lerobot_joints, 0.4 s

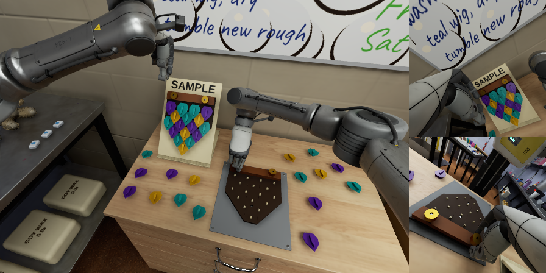R joints 73 27 -74 67 113 -96 -113, 612 -77 44, 0 0 -100, -97 24 0, 17, tips 15 27 134, 17 74 135, 7 47 80, -11 43 71. L joints 74 55 -48 119 61 -97 71, 654 162 362, 0 0 -100, -100 0 0, 5, tips 17 -35 122, 19 -66 124, 7 -47 80, -11 -44 71. Torso joints 729. Base. Camera 139 8 632, 72 7 -69, 9 -100 0
{"right_j1.pos": 73.2, "right_j2.pos": 26.7, "right_j3.pos": -74.0, "right_j4.pos": 67.1, "right_j5.pos": 113.4, "right_j6.pos": -95.6, "right_j7.pos": -113.0, "right_grip.pos": 17, "right_thumb_x.pos": 14.7, "right_thumb_y.pos": 27.0, "right_thumb_z.pos": 133.6, "right_index_x.pos": 16.7, "right_index_y.pos": 74.2, "right_index_z.pos": 135.0, "right_middle_x.pos": 6.9, "right_middle_y.pos": 46.7, "right_middle_z.pos": 79.6, "right_ring_x.pos": -10.6, "right_ring_y.pos": 43.2, "right_ring_z.pos": 70.8, "left_j1.pos": 73.9, "left_j2.pos": 54.9, "left_j3.pos": -48.1, "left_j4.pos": 118.9, "left_j5.pos": 61.0, "left_j6.pos": -97.3, "left_j7.pos": 71.3, "left_grip.pos": 5, "left_thumb_x.pos": 17.2, "left_thumb_y.pos": -35.3, "left_thumb_z.pos": 122.3, "left_index_x.pos": 18.7, "left_index_y.pos": -65.8, "left_index_z.pos": 124.1, "left_middle_x.pos": 6.9, "left_middle_y.pos": -46.8, "left_middle_z.pos": 80.5, "left_ring_x.pos": -10.7, "left_ring_y.pos": -43.6, "left_ring_z.pos": 71.1, "t1.pos": 729.0, "forward.pos": 0.0, "left.pos": 0.0, "turn_left.pos": 0.0}

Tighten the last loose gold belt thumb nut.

{"right_j1.pos": 73.1, "right_j2.pos": 26.7, "right_j3.pos": -73.9, "right_j4.pos": 66.9, "right_j5.pos": 113.5, "right_j6.pos": -95.3, "right_j7.pos": -112.4, "right_grip.pos": 13, "right_thumb_x.pos": 14.7, "right_thumb_y.pos": 30.0, "right_thumb_z.pos": 133.6, "right_index_x.pos": 15.7, "right_index_y.pos": 71.2, "right_index_z.pos": 135.0, "right_middle_x.pos": 6.9, "right_middle_y.pos": 46.7, "right_middle_z.pos": 79.5, "right_ring_x.pos": -10.6, "right_ring_y.pos": 43.2, "right_ring_z.pos": 71.8, "left_j1.pos": 73.9, "left_j2.pos": 54.9, "left_j3.pos": -48.1, "left_j4.pos": 118.9, "left_j5.pos": 61.0, "left_j6.pos": -97.3, "left_j7.pos": 71.3, "left_grip.pos": 4, "left_thumb_x.pos": 16.9, "left_thumb_y.pos": -34.9, "left_thumb_z.pos": 122.3, "left_index_x.pos": 18.6, "left_index_y.pos": -65.8, "left_index_z.pos": 124.1, "left_middle_x.pos": 6.8, "left_middle_y.pos": -46.8, "left_middle_z.pos": 80.6, "left_ring_x.pos": -10.6, "left_ring_y.pos": -43.5, "left_ring_z.pos": 70.9, "t1.pos": 729.0, "forward.pos": 0.0, "left.pos": 0.0, "turn_left.pos": 0.0}
